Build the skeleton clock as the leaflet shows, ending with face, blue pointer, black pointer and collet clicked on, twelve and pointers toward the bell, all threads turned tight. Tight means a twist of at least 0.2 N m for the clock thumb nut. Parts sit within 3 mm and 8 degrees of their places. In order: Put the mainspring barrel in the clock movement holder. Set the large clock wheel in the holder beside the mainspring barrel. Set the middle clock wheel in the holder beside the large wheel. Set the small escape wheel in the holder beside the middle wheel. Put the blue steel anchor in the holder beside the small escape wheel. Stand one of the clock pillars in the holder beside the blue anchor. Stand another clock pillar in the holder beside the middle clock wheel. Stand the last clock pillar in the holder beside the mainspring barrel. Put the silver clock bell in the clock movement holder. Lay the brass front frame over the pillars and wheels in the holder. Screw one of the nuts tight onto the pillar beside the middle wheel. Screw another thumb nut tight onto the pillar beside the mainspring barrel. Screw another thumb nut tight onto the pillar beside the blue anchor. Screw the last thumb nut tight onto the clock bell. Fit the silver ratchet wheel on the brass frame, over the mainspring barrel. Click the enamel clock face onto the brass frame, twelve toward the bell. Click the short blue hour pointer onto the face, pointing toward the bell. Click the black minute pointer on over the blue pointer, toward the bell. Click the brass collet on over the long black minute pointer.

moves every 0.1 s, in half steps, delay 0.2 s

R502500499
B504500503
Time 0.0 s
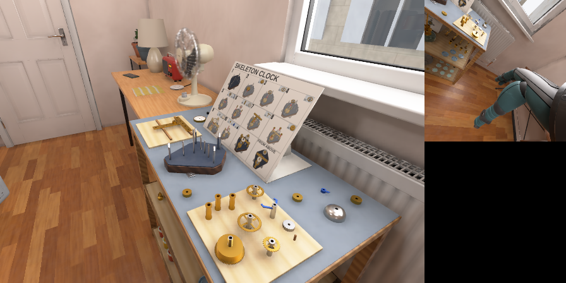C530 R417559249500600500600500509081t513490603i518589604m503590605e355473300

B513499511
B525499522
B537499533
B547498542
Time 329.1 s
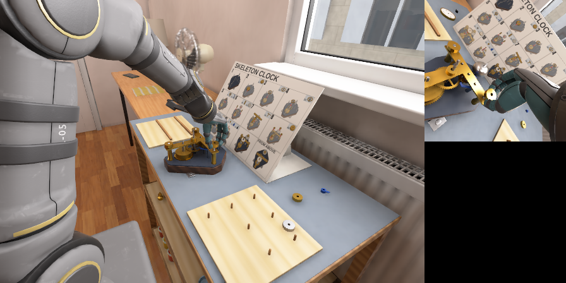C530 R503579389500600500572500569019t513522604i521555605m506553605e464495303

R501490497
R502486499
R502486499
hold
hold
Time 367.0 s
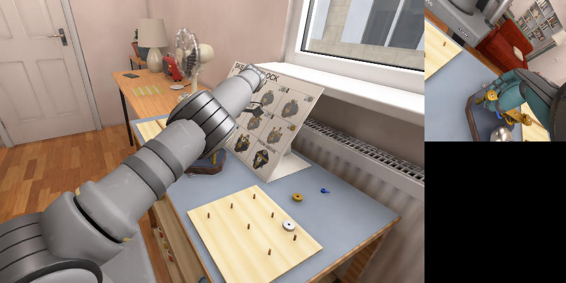C530 R503582389500600500404500471021t513521604i520554605m505554606e497535328

R502498499502584499500t501506499i499498499m500495498
R502498499502612499500t501508499i499497499m500493499
R501498497501632502500t501509498m500494498
R501498497501640502500t500509498i499495499m500494498
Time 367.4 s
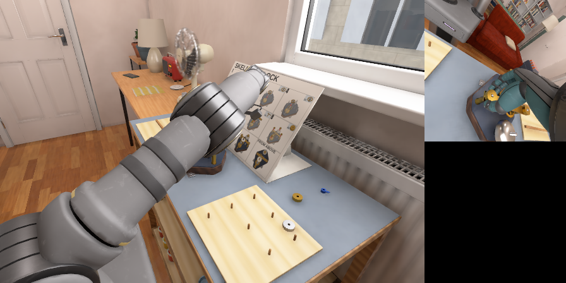C530 R502582390500600500400500495020t513521604i520554605m505555605e500530322

R501498497501642502500t500510498
R502498496500642500500
R502500496500642500500
R502500496502640499500i499497499
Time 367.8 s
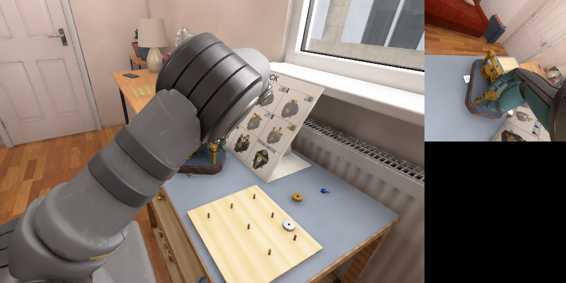C530 R502582390500600499424501565019t513522604i520553605m506554605e499513305

R502500496502626499500
R502500496502610499500
R502498496503598501500
R501498497502592499500t502508498i499495499m499492498
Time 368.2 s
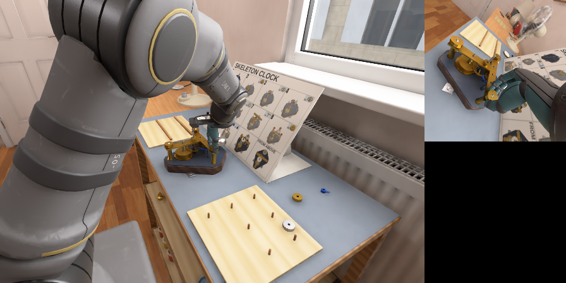C530 R502582390500600498492502600018t511523604i520553605m506555605e483499299

R501498497502590499500
R501498497502590499500
R501498497502600499500
R502498499501618497500
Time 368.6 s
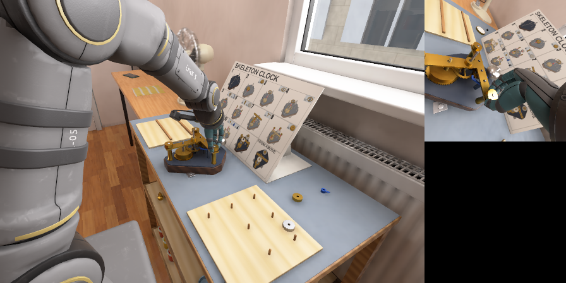C530 R502582390499600499545501589018t513524604i520554606m505555606e467496303

R503498498500632496500
R502496499499640494500
R502496499497642495500
R501498497498642497500
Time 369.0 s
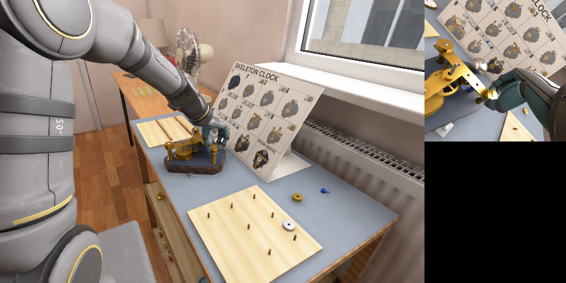C530 R503582390498600500589502546018t513524604i520555606m505555606e458498310

R501498497499640498500
R499498498499638498500t499510497m500494497
R497498499499608498500
R496498498497564499500
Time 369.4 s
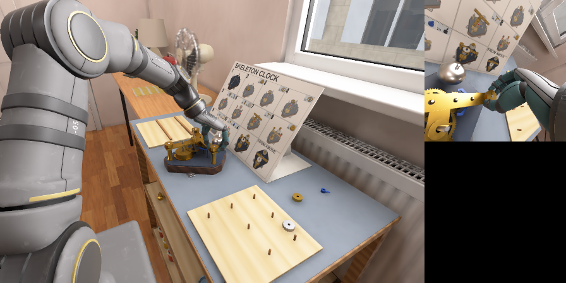C530 R503582390499600501594501467019t514522604i520553605m505553606e455508325

R498498497t500509498i500497499
Rt500506499i500498499m500495498
R499498498i500497499
Rt500508498m500494498
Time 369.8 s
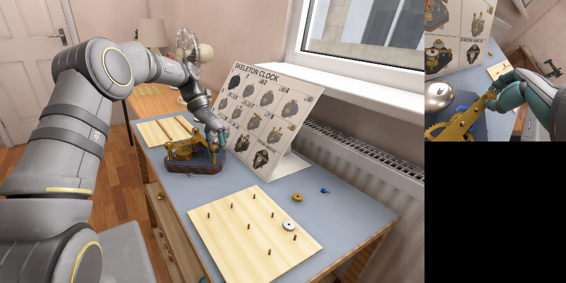C530 R503582390500600500569500428019t512523604i520553606m505554606e457518334

Rt500509498i499496499
Rt500506498i499497499m500496498
R499498498501496502500t500501500i500499500m500499500
Rt500499500i500501500m500501500
R499498498500494500500t500498500i500502500m500501500
R501498497500486500500t500498500i500502500m500502500
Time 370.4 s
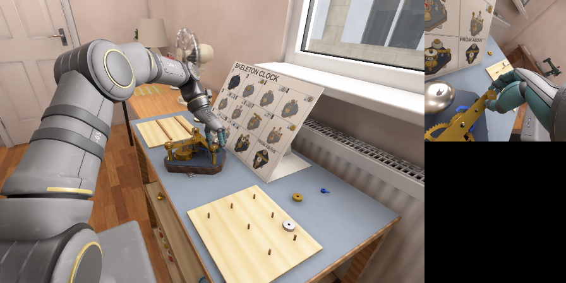C530 R503582390500600500568500427019t513522604i520554605m505555606e457518334

R502498499500468500500t500497500i500502500m500502500
R502498499500442500500t500496500i500504500m500503500
R502498499500408500500t500498500i500504500m500504500
R502498499500382500500m500503499
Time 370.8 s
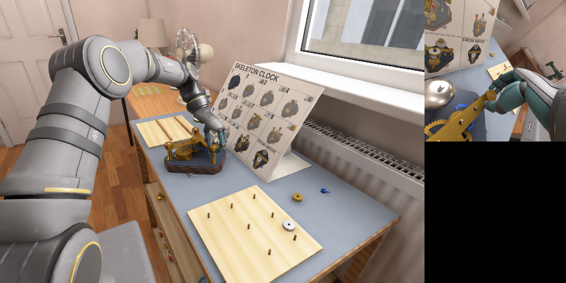C530 R503582389500600500574500432024t513520604i521556606m505557606e457516333

R499498498500366500500i499501500
R499500498500360500500t500501500
R496500498501360502500
R498500497501364502500
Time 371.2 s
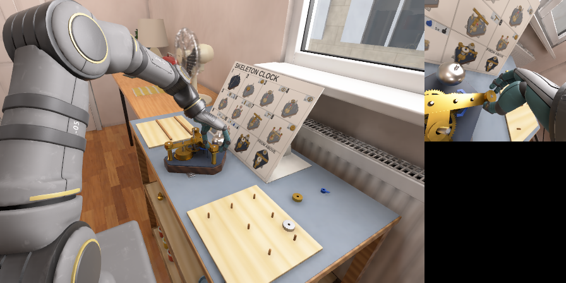C530 R503582390500600499599500485030t513518604i521560606m505560605e455505322

R499498498501376502500
R501498497503390501500
R503496498503402501500
R506496499502408499500
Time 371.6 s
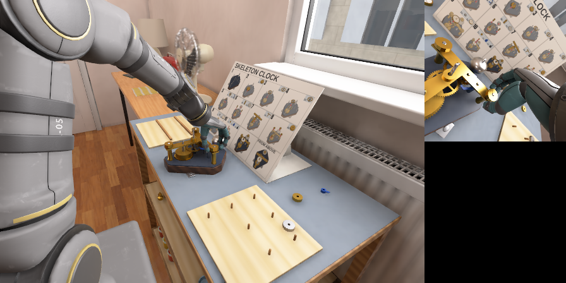C530 R502583389499600499581502559029t513519604i520560606m505561605e459497308

R507496500502412499500
R506498501503410501500
R503498501503394501500i501497499
R498496501502376503500
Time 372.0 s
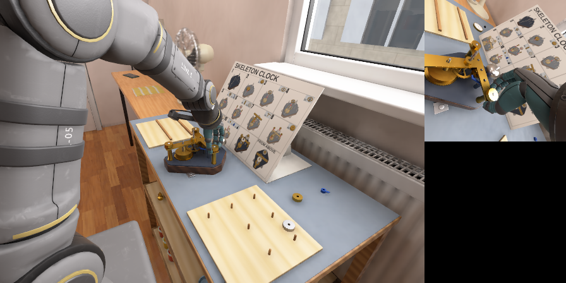C530 R502583389500600498539502592030t513519604i519562606m505561605e468496302

R494494501503362505500i501493499
R490494499503356505500
R485494495501354506500i505489498
R480496491500352504500i507488498
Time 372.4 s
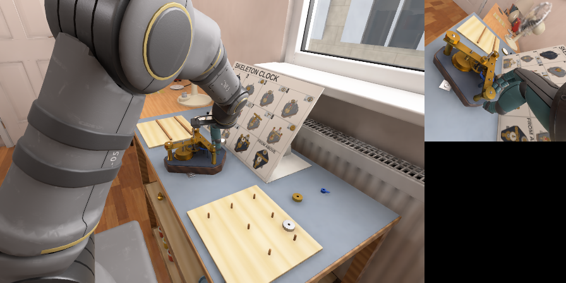C530 R505583390502600498477502597033t513519604i515567606m505561605e486501300

R499498491501356502500i503496499
R505504497498356501500i500502501
R505504497497356499500i500504501
R502506496496366498500
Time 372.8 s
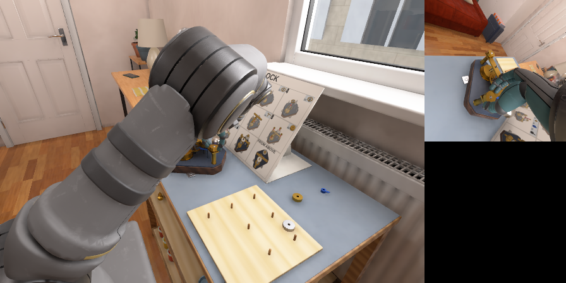C530 R502581390500600501413500550027t513518604i520556604m505561605e500516308

R501506494494404499500
R499504494494446499500
hold
hold
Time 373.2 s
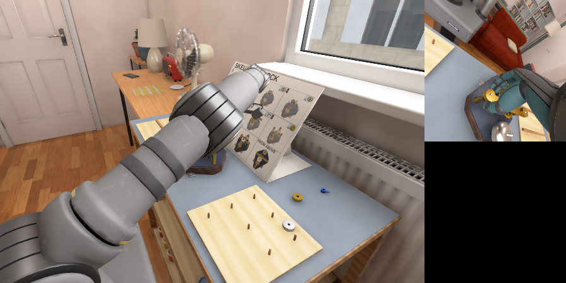C530 R503582390499600502403500478029t513519604i520559605m505561605e498533326

hold
hold
R501500497500502500500t500505500i500496500m500496500
R502500499500504500500
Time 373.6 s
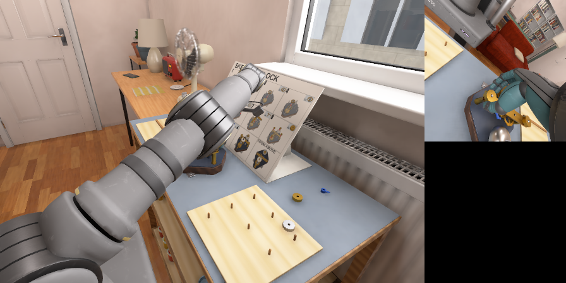C530 R502582390500600500405500469029t513519604i520560605m505561605e496536329

R502500499500506500500m500495500
R502498499500506500500t500499500i500496500m500495500
R501498497500506500500i500496500m500496500
R501498497500510500500m500495500
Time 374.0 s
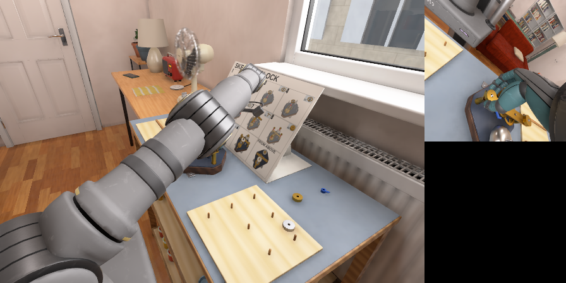C530 R503582390500600500405500470023t513521605i520556605m505557605e496535328

R501500497500528500500t501504500i499500500m500499500
R502498499500552500500t501508499i499499500m500498499
R502498499500584500500t501512498i499497499m500496498
R502498499500612500500t501511497i499496498m500495497
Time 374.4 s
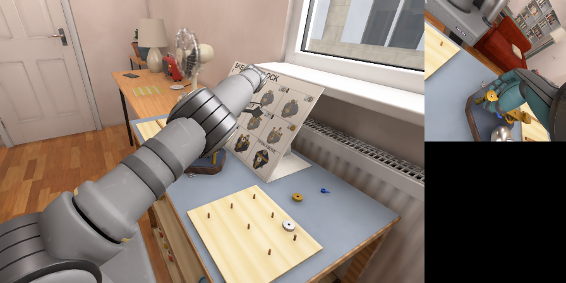C530 R502582390500600500403500477021t512520605i520554605m505554606e498534327

R501498497501630502500t501511497i499494498m500493497
R501498497501638502500
R501498497501642502500
R501498497500642500500
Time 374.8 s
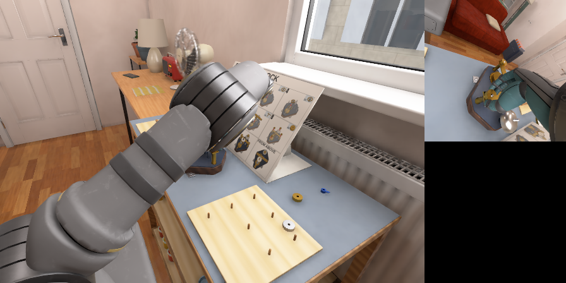C530 R503582390501600499405501531019t513522604i520554605m505554605e501521313

R502498496502642499500
R502498496502640499500
R502498496502626499500
R502498496502610499500
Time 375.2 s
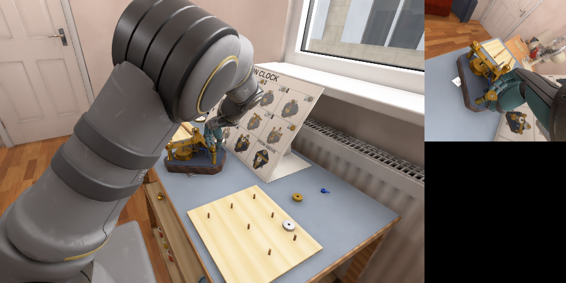C530 R502582390500600499457501590018t511522604i520553605m506554605e491505300

R502498496502596499500
R501498497502590499500
R501496497502588499500
R499496498502588499500
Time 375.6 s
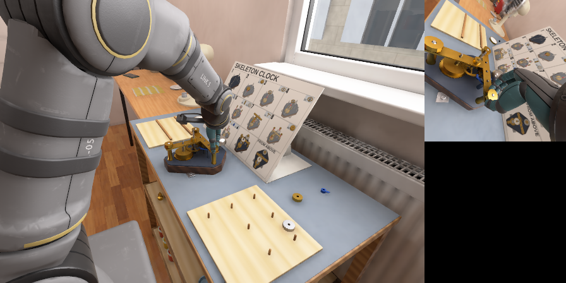C530 R503583390500600499523501597018t512523604i520554605m506555605e474497301

R502496499499600498500
R502496499498618497500
R502496499499632494500
R502496499499638494500
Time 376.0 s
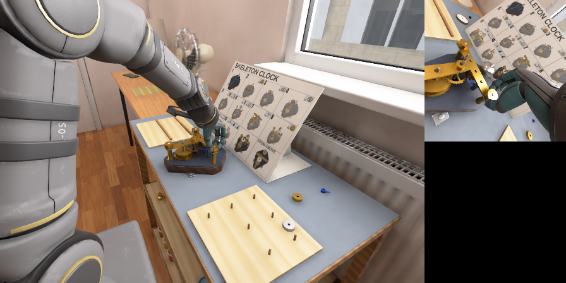C530 R502583389498600500568502574018t512524604i520555605m506555605e462496305

R502496499499640494500
R502496499498642497500
R501496497498642497500
R499496498499640498500
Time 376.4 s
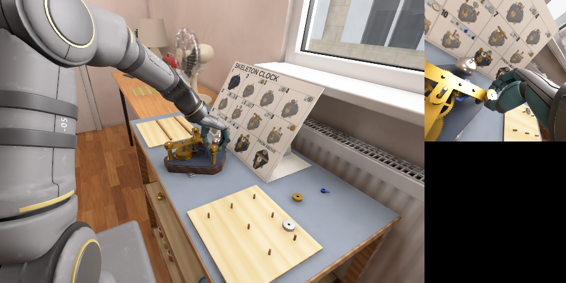C530 R503582390498600500600502507019t513523604i520554605m506554605e455502317

R498498497499608498500
Rt504511498i500497499m499494498
R496498498498526501500t505509498m499494498
Rt505510498
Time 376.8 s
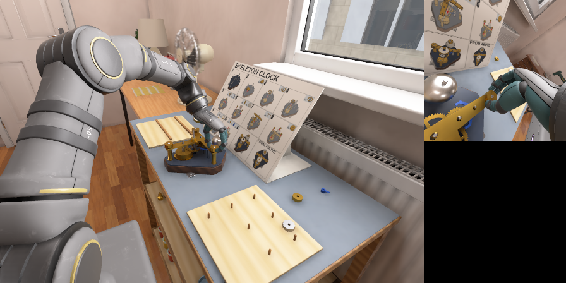C530 R503582390500600501576500435019t510522604i520552605m506554605e456516332

R499498498t505510498i498496499m500494498
Rt504511498i498495499m500493498
Rt503507498i499497499m500495498
R502498499500498500500t500501500i500499500m500499500
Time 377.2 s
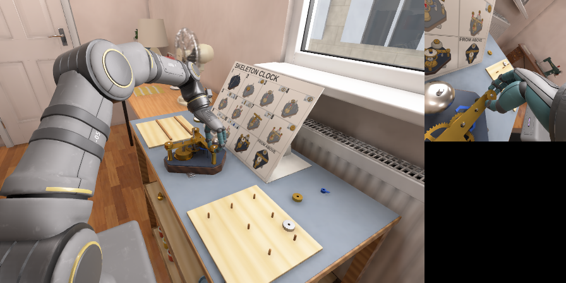C530 R503582390500600500568500426018t511523604i521554605m505554605e457518335

R503498501500496500500t500499500i501500500m500501500
R503498501500494500500t500498500i500501500m500502500
R502500499500488500500t500498500i500502500m500502500
R502500499500468500500t500497500i500502500m500503500
R502498499500444500500t500497500i500503500m500504500
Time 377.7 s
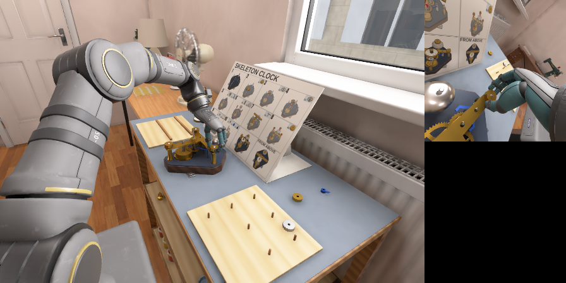C530 R503582390500600500569500428021t511522604i522555605m505555606e457518334

R500498500500420500500t500498500m500503500
R499498498500404500500t501499500i499502500
R499498498500394500500
R499498498500390500500t502500500i499501500
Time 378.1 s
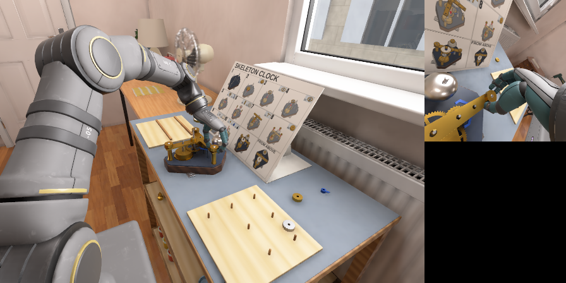C530 R503582390500600500585500448027t511519604i521558605m505559606e455513330

R499500498500388500500
R499500498501388502500
R499500498501388502500
R499498498503400501500
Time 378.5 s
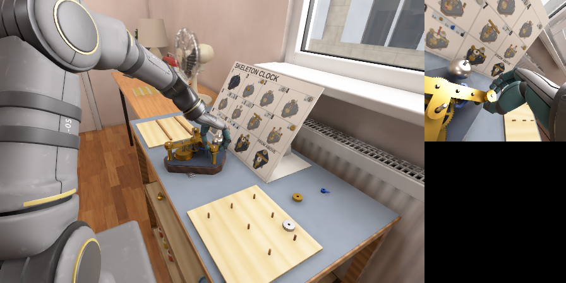C530 R503582390500600499600500507028t512519604i520559605m505560606e455502318

R499496498502432499500
R502496499
hold
hold
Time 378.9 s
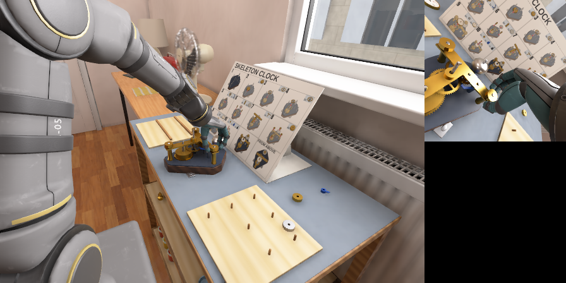C530 R502582390500600500580500560028t513519604i520560605m505560606e459497308

hold
Rt500501500i500499500m500498500
Rt500505500i500495500m500494500
hold
R503500498t500505500i500495500m500494499
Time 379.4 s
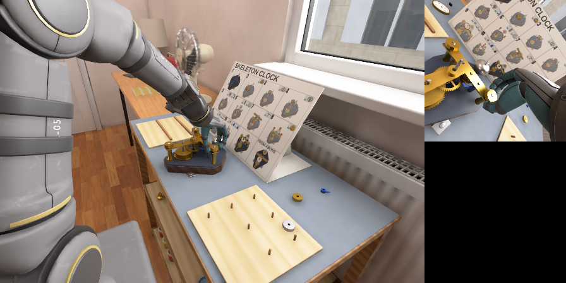C530 R502582390500600500577500564028t513519604i520559605m505559606e459496307

Rt500502500i500499500m500499499
Rt501508498i499496499m500495498
Rt502519494i498491497m500490496
Rt503528488i498485494m499485493
Ri498485495
Rt503527489i498485495m499486494
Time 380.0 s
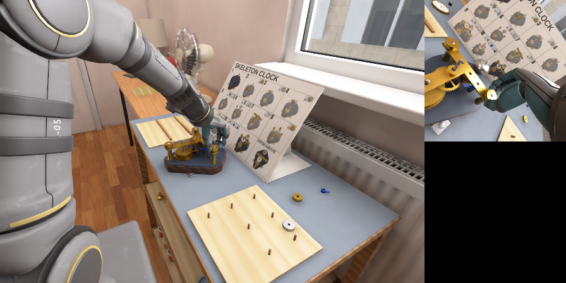C530 R503582390500600500577500563018t513524604i520555605m506554605e459496307

hold
Rt502519494i497489497m500490497
Rt502519493
R502498499m500490496
hold
R502498499501508502500
R502500499501536502500
R502500499500568500500
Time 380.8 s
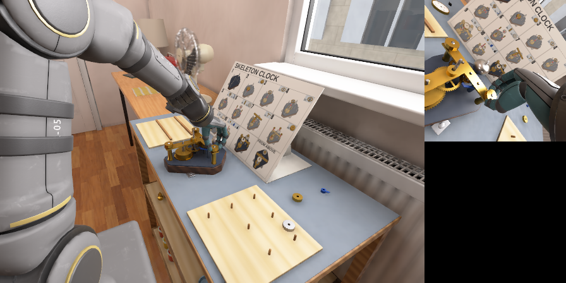C530 R503582390500600500577500563017t512524604i520554605m505553605e459496307

R502500499500590500500t503521492
R502498499499588498500t505523491i498488496m500488495
R503498498500562500500t508526490i498487495m500486494
Rt509528488i498487495m499485493
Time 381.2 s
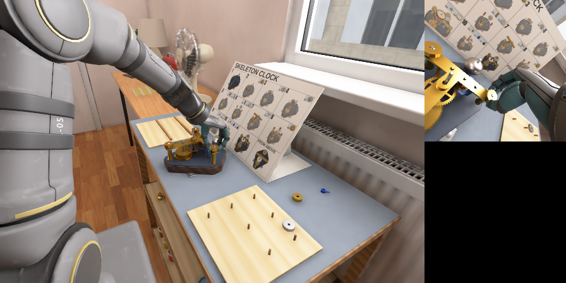C530 R503582390500600500595500532017t508524604i520553605m505554606e457498311

R501498497500512500500t510528488
R501498497t511528488
hold
R502498499500502500500
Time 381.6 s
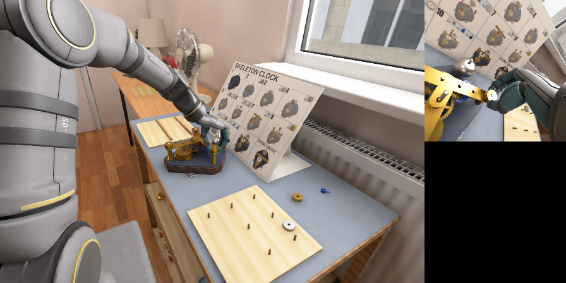C530 R503582390500600500599500512016t507525603i520552605m505554605e455501316

R503498498500522500500
R503498498500550500500t512528488i497487495
R503498498500554500500
hold
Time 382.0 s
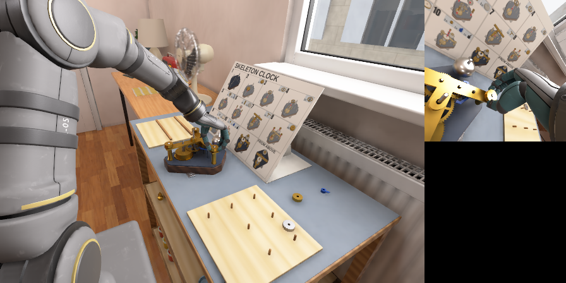C530 R503582390500600500600500506016t508525604i520552605m504554605e455502317

Rt513528488
R502498499500506500500
hold
Rt514528488
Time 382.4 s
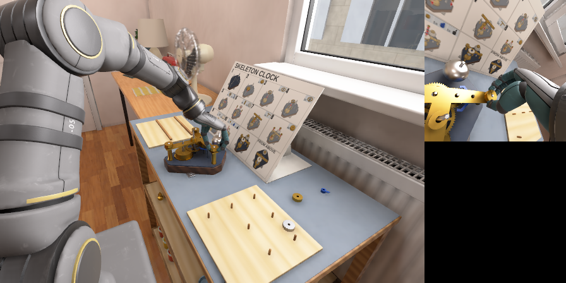C530 R503582390500600500599500487016t508525604i520553605m504554605e454505321

R502498499500510500500
R503498498500536500500t515529488
R503498498500556500500
R503498498500548500500
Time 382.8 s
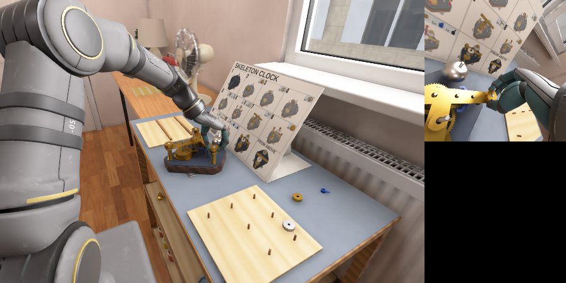C530 R503582390500600500599500484016t508524604i520553605m504554605e454505322

Rt515529487
hold
hold
Rt516530487i498486495
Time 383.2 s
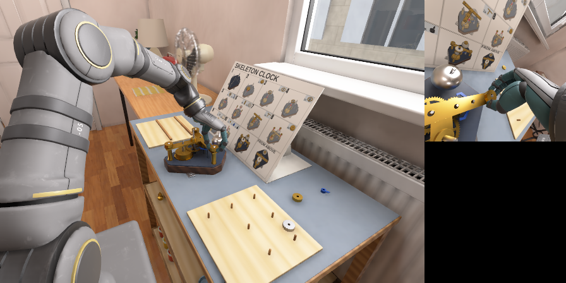C530 R503582390500600500593500462016t508524604i520553605m505553605e454509326

R502498499500504500500
R502498499500524500500
R503498501501550502500t517530486i497486494
R504498502501554502500m500488494
R506500501500538500500i496484493m500489495
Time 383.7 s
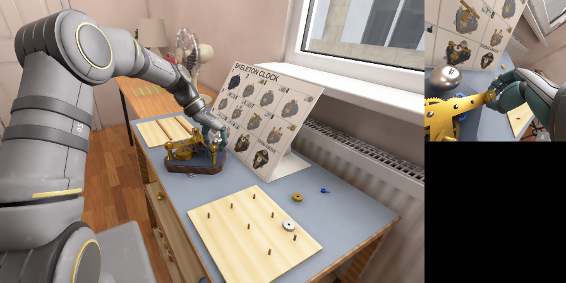C530 R502582389500600500591499459015t509524604i521553605m504552605e454510327

hold
Rt505527487i496486494
Rt491514494i497490497m501487494
Rt490507498i498490497m501488495
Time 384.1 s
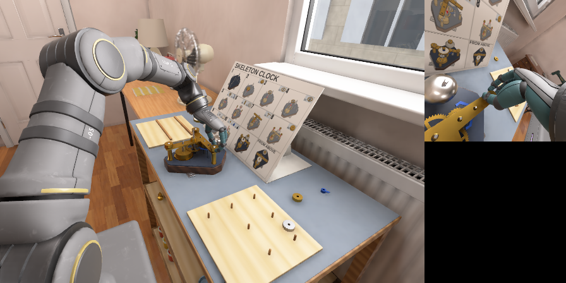C530 R504582390501600499579499439000t526538599i521548604m503551604e456515332

R494498501501500502500
R492498503t493506498m500489495
R491498505501496502500t492500500i499494497m500494496
R491496505501492502500t490486505i500504500m501504499
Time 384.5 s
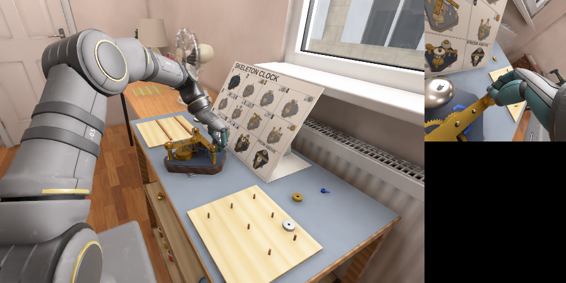C530 R504582389501600499578499438000t525545597i520548604m505547604e456515332

R491496505501490502500t488475507i501511501m501512501
R493496504501490502500t488472507i501511501m501513501
R489496502501488502500t488467507i500508501
R485498502501484502500t485464507
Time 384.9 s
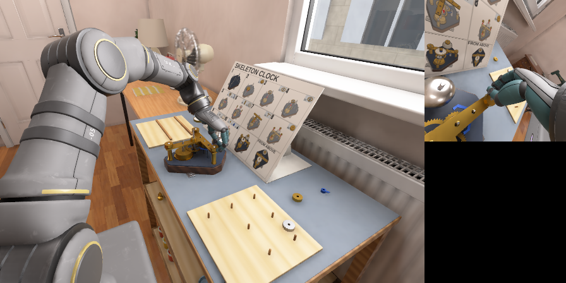C530 R504582389500600500580500440000t524544597i520552604m505551604e456515332

R483498503501464502500t483460505m500501500
R480498505500442500500t481457504
R476500503501428502500t480454502
R473500502499428503500t479454501
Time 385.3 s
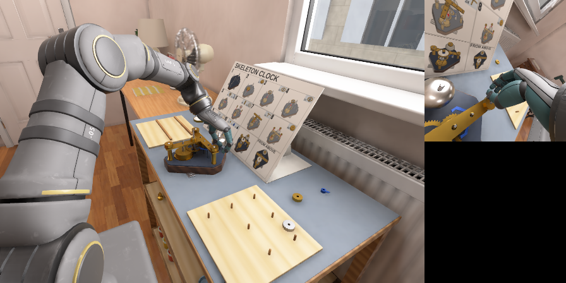C530 R506582389500600500584499446009t521539599i520560605m505561605e456513330

R471500502499446503500t478453500
R469502500t477453500
R468502498t476453500
R467502497499492503500t476453500
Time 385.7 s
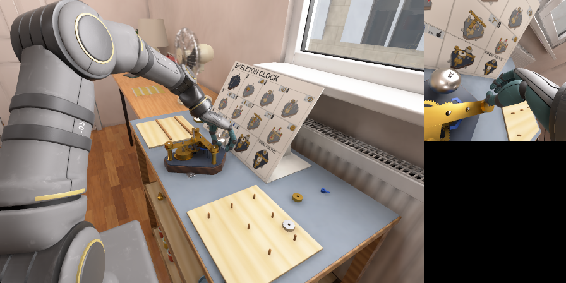C530 R507582390501600500598499478011t519536599i520560605m505561605e455506323

Rt476454500
Rt476455499
R471496495t475455499
R471482495t475456499
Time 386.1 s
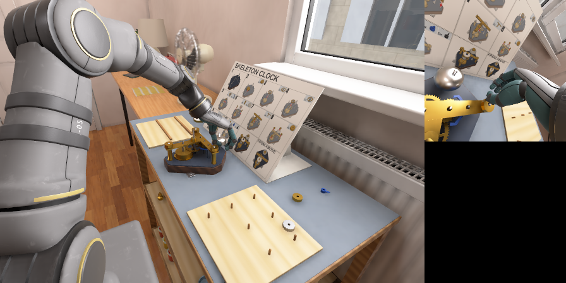C530 R507581390501600500599499484009t518538600i520560605m505561605e455505322

R471458495t475457499
R492444498t489477497
R504424500t510510502
R503420498t516519504
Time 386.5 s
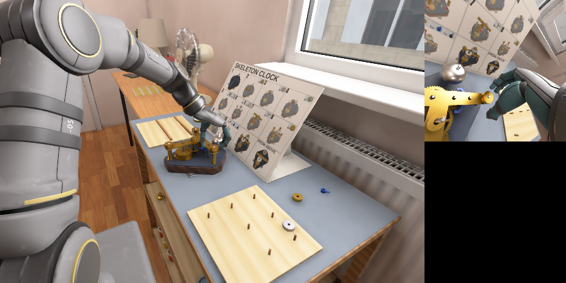C530 R502579390500600500599500485044t496503602i520560605m505561605e454504321

R501428497t515518503
R501444497t510510501
R502460499
R502478499
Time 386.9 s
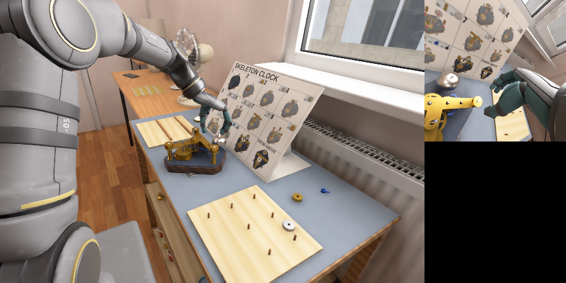C530 R503567390500600500599500485033t508514604i520560605m505561605e455502317

hold
hold
hold
hold
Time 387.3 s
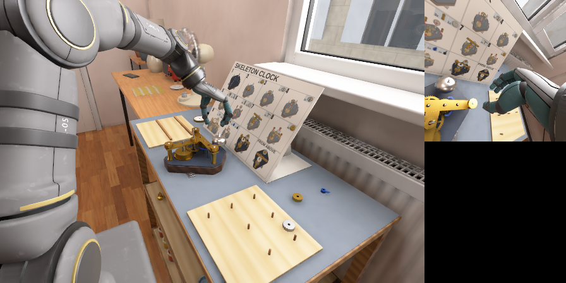C530 R503562390500600500599500485029t513518605i520560605m505561605e455501316

B500506500
B500517500
B500531500
B501543500
B501552500
